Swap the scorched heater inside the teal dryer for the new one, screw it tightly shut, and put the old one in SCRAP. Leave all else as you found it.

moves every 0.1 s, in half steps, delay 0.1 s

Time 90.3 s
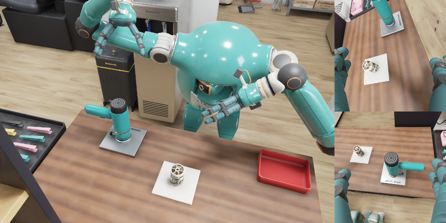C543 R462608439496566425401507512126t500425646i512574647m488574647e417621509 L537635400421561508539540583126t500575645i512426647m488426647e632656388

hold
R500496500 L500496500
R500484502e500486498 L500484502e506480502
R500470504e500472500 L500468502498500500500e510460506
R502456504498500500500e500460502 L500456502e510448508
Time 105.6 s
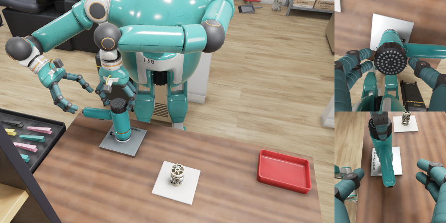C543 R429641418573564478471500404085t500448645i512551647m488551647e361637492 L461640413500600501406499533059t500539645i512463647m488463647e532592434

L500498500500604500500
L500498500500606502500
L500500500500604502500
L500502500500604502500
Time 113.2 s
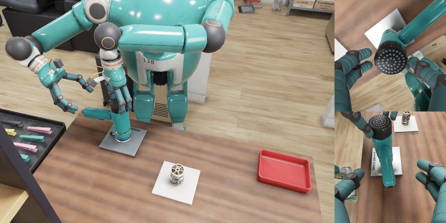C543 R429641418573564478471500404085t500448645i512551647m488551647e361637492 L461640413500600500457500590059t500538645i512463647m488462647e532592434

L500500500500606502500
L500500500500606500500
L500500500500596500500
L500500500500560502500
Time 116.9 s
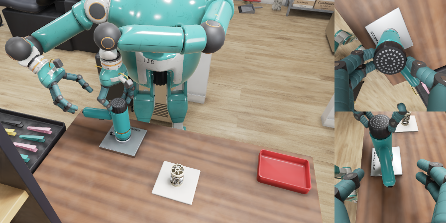C543 R429641418573564478471500404085t500448645i512551647m488551647e361637492 L460640413499600501435500424045t500532645i512470646m488471647e532592434

L504498498502396498500
L504498498502398498500
L504498500502398498500
L504498500502396498500e498504500
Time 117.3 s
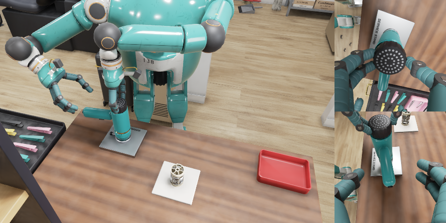C543 R429641418573564478471500404085t500448645i512551647m488551647e361637492 L461640413499600500516500401045t500532645i512469647m488471647e532592434

L504498500502396498500
L504498502502398498500
L502498502500398498500
L502498502500398498500
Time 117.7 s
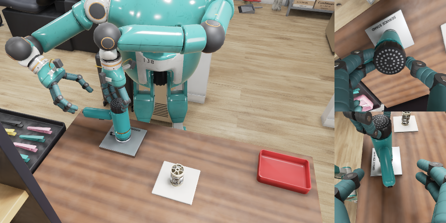C543 R429641418573564478471500404085t500448645i512551647m488551647e361637492 L461640412500600500581500441044t500532645i512469647m488470647e532592434

L502498502502406500500
L502498502502442500500
L502498502500480500500
L500498502500496500500
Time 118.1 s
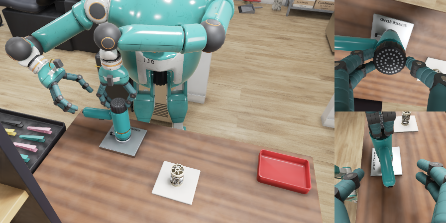C543 R429641418573564478471500404085t500448645i512551647m488551647e361637492 L461640412500600501600500491044t500531645i512469647m488470647e532592434

hold
Lt500481495i500515496m500515496
Lt500494499i500505499m500505499
L500498502500502500500t500501500i500499500m500499500
Lt500502500i500498500m500498500
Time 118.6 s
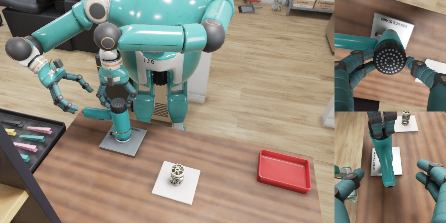C543 R429641418573564478471500404085t500448645i512551647m488551647e361637492 L461640413500600500600500493047t500533645i512468647m488469647e532591434

L500500502500510500500t500503500i500497500m500497500
L500500502500548500500t500504500i500496500m500496500
L502500500500586502500t500505500i500495500m500494500
L502500498500602502500t500503500i500497500
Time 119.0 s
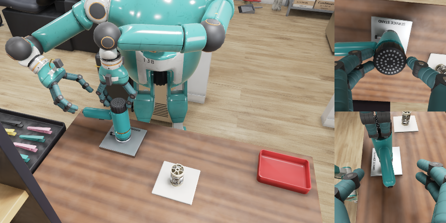C543 R429641418573564478471500404085t500448645i512551647m488551647e361637492 L461640413500600500591500459055t500537645i512464647m488465647e532591434

L500500498500604500500i500498500m500497500
L498500500500606500500
L500500500500608502500
L500500500500606502500
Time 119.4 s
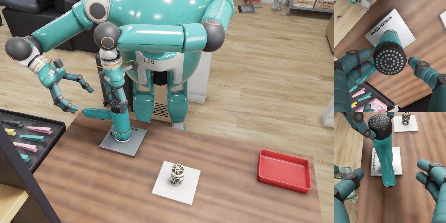C543 R429641418573564478471500404085t500448645i512551647m488551647e361637492 L461640413500600501534501406058t500538645i512463647m488463647e532592434

L500500500500606502500
L500500500500608500500
L500500500500606500500
L500500500500606502500
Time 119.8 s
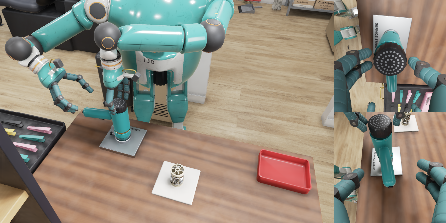C543 R429641418573564478471500404085t500448645i512551647m488551647e361637492 L461640413500600501456501410058t500538645i512463647m488463647e532592434

L500500500500606502500
L500500500500606502500
L500498500500606502500
L500498500500608502500
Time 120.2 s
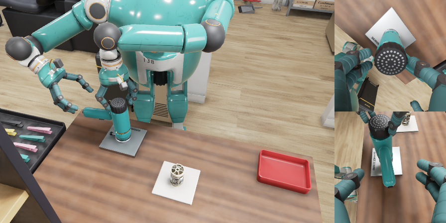C543 R429641418573564478471500404085t500448645i512551647m488551647e361637492 L461640413500600501408500460058t500538645i512463647m488463647e532592434

L500500500498606502500
L500500500498606502500
L500500500500606500500e498508500
L500500500500608500500
